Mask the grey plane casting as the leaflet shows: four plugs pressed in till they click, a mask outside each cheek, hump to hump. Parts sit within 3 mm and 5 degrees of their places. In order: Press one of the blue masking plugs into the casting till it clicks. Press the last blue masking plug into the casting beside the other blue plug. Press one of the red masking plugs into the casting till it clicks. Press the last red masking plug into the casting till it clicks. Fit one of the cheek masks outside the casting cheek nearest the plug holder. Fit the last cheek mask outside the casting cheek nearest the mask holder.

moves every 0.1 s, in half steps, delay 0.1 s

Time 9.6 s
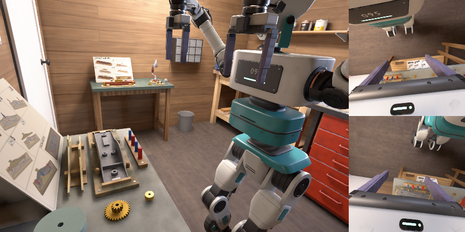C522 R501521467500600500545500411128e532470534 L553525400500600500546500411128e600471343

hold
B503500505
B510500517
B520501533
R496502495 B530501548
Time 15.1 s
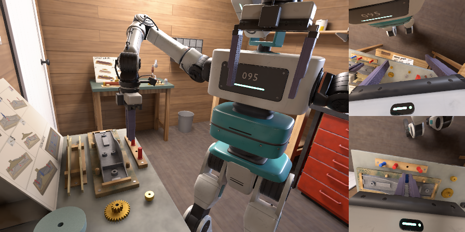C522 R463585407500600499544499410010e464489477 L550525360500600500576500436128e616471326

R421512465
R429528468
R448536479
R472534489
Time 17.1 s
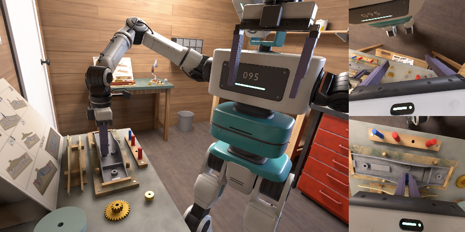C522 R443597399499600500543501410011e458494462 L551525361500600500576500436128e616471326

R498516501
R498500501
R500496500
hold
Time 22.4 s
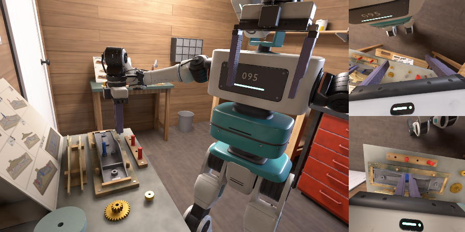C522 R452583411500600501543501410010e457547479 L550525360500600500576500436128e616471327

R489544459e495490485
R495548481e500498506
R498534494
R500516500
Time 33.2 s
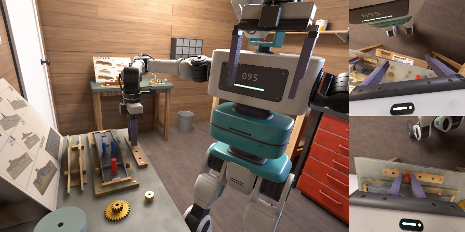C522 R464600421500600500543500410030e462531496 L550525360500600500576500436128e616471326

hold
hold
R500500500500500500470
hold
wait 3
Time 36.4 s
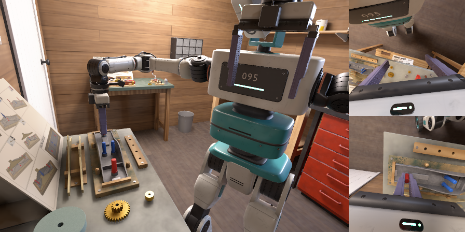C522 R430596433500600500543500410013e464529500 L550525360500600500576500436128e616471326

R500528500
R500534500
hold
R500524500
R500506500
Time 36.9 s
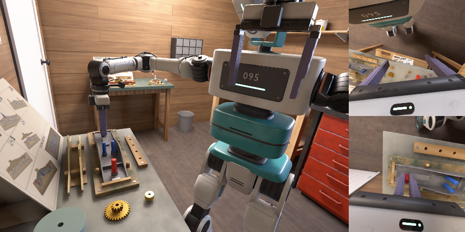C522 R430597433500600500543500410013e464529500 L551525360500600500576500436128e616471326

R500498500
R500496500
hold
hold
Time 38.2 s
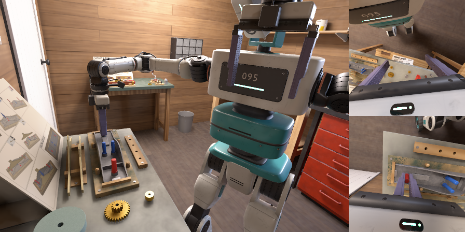C522 R430597433500600500543500410013e464529500 L550525360500600500576500436128e616471327

hold
hold
R500490500
R501466502
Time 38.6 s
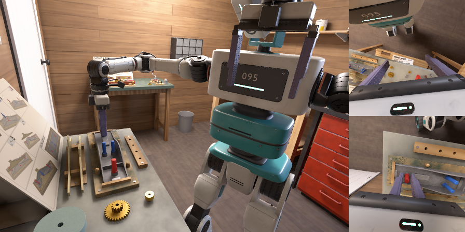C522 R430597433500600500543500410026e464529500 L550525360500600500576500436128e616471327

R500442500500508500500
R499426498500524500500
R497426492500542500500
R490438484500556500500
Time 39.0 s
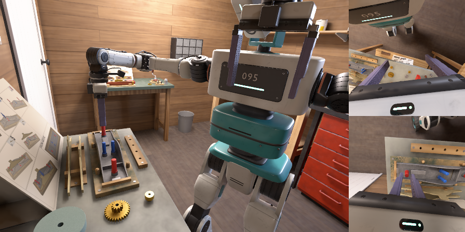C522 R430583433500600500532500405026e464528500 L550525360500600500576500436128e616471327

R485456478500564500500
R480474469500566500500
R478488463500566500500
R475500460500566500500
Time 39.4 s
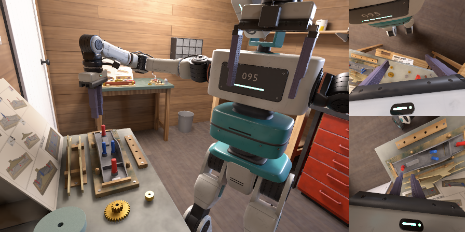C522 R427575427500600500484500401026e460529493 L550525360500600500576500436128e616471327

R475508460500566500500
R475510460500564500500
R475510460500564500500e487504460
R473510456500564500500e488504455
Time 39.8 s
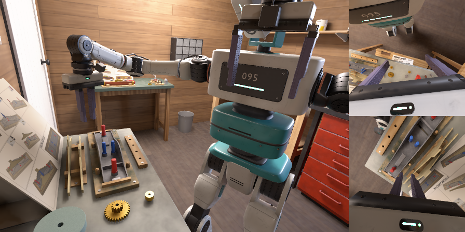C522 R421576419501600500439500421026e456532482 L550525360500600500576500436128e616471327

R470512451499560503500e485502448
R464516443501550502500e487506436
R464522441501538502500
R471538451498518501500
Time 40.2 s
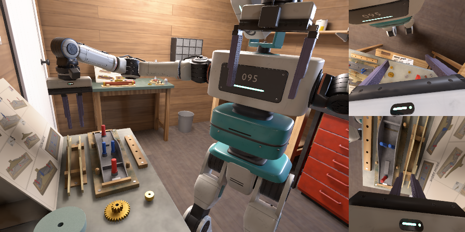C522 R414579407501600500412501453026e453533470 L550525360500600500576500436128e616472327

R479548467
R488542485
R496530495
R500514500501500502500
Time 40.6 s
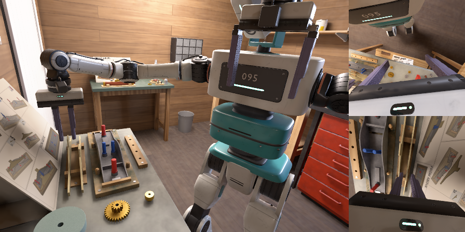C522 R411588401501600500410501457026e452536462 L550525360500600500576500436128e616471327

R500504500
hold
R500500500
R500500500500500500474
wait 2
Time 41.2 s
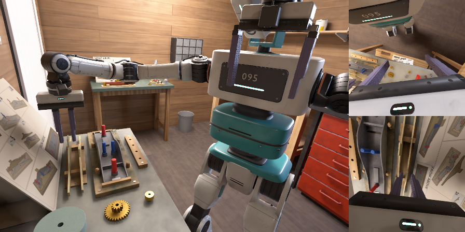C522 R411589401500600500410500457026e452536462 L550525360500600500576500436128e616471327

hold
hold
hold
R500492500
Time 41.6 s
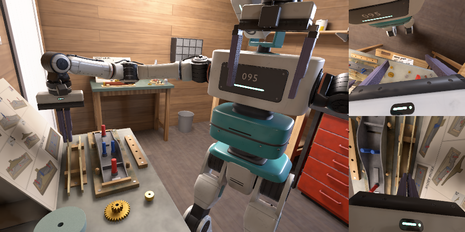C522 R410589401500600500410500457004e452536462 L550525360500600500576500436128e616471327

R500476500
R500456500
R500434500
R504422501
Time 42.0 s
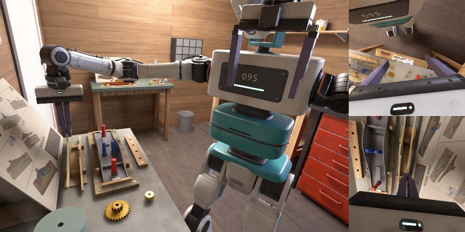C522 R411582401500600500410500457004e452535461 L550525360500600500576500436128e616471327

R514420503500498500500e497460499
R526432507500486500500e499456515 Le499500498
R540452511500460500500e503458531
R549474512499438498500e503468537
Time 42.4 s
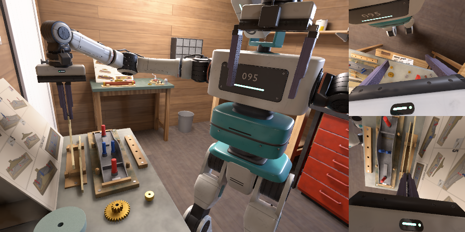C522 R415567402499600500414499449004e451527461 L550525360500600500576500436128e616471326

R551486511499432498500
R548494510499430498500
R545498511502430499500
R540500511502432499500
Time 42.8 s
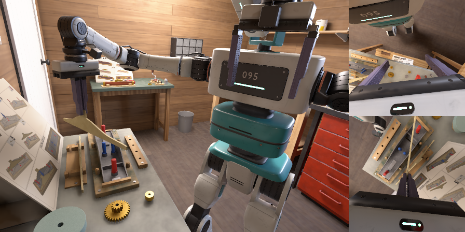C522 R425564405499600500451499413004e452523469 L550525360500600500577500436128e616470326

R539500509499432498500
R539502509499432498500
R538504510502432499500
R537502508502432499500
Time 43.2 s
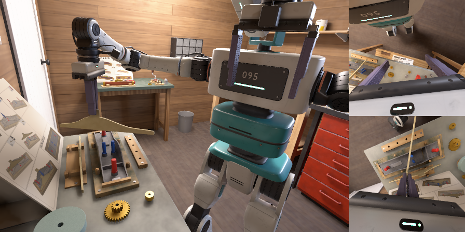C522 R434564407500600499501499400004e453524474 L550525360500600500576500436128e616470326

R536502506500432500500
R536504506499432498500
R535504509499432498500e506498517
R535504509500432500500e505494515
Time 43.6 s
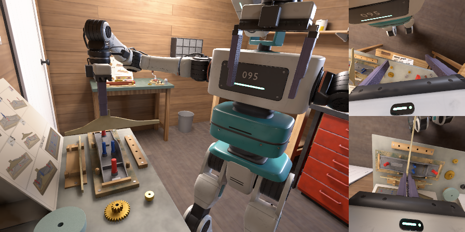C522 R442565408500600499551500414004e454525477 L550525360500600500577500436128e616470326

R536504506500432500500
R537504503502432499500
R539504503502432499500
R540506500500432500500
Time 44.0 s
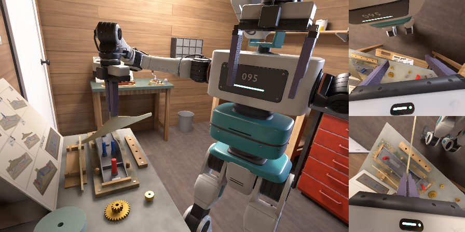C522 R450566410500600500587500451004e455525480 L550525360500600500576500436128e616471326

R539508496500434500500
R534510488500434500500
R522514473501432497500
R509520465501434497500
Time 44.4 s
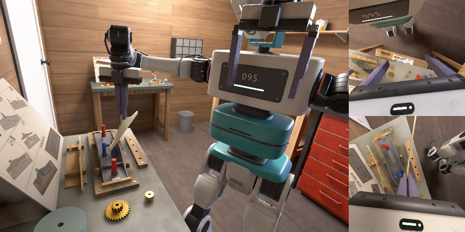C522 R458568408500600499600500500004e454526479 L550525360500600500576500436128e616471326

R499534462500436500500e492506473
R497542469498446501500
R498544482498470501500
R499536492
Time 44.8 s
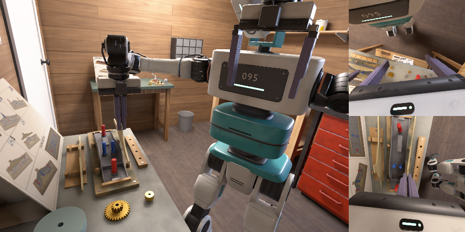C522 R458576401501600500591499542004e453528473 L550525360500600500576500436128e616471326

R499518498
hold
hold
R497508499503500501500
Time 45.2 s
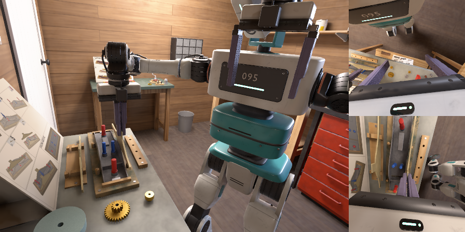C522 R458579400500600499590500543004e453529473 L550525360500600500576500436128e616471326

R495518498
R497526499503500503500
R499526498503500503500
R501518496
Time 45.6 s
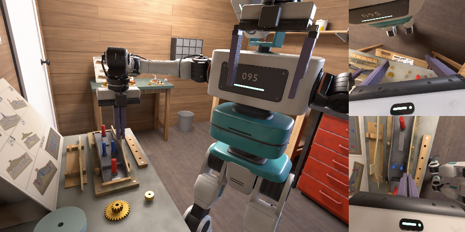C522 R457583400499600501590501543004e453530472 L550525360500600500576500436128e616471326

R502510495502500499500
R501508497499500498500
R500508500497500499500
R499508503496500499500
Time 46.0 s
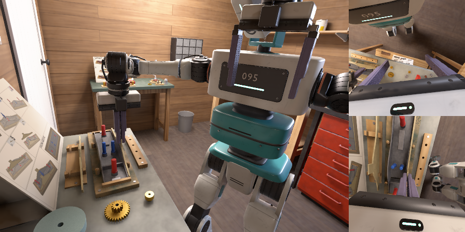C522 R458586399499600502590500543004e453531471 L550525360500600500576500436128e616471326

R499506503496500499500
R499504503
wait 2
R500502500499500498522
hold
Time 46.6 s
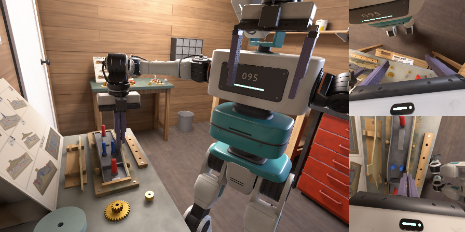C522 R457587399500600500590500543004e453532474 L550525360500600500576500436128e616471326

R500502500500500500500
R500502500
hold
hold
